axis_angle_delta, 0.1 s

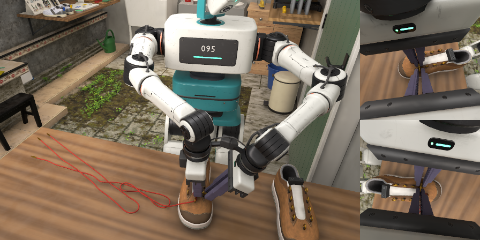R 541 11 80, -17 4 -98, 99 2 -17, 4. L 540 47 75, -15 -49 -86, -98 -1 17, 10. Base. Camera 1118 31 695, -83 -11 -54, -14 99 1

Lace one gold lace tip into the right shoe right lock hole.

right position: 0.0 0.2 -0.1; rotation: 0.96 0.14 -0.26 1.4; gripper: 0.0
left position: 0.0 0.0 -0.1; rotation: 0.93 0.07 -0.37 1.0; gripper: 1.0
base: 0.0 0.0 0.0
